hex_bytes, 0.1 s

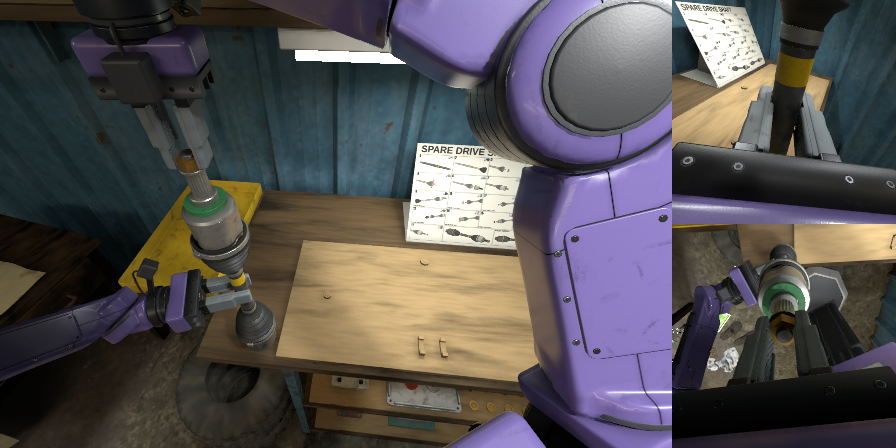R -170 188 301, 0 100 2, 100 0 3, 23. L -169 474 304, 97 0 25, 25 2 -97, 25. Base. Head -23 45. Camera 715, 0 71 71, 100 0 0

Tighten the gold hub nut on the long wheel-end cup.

7FE7FC8017FF7FBA91FF8800800800800800800D86800800800800800
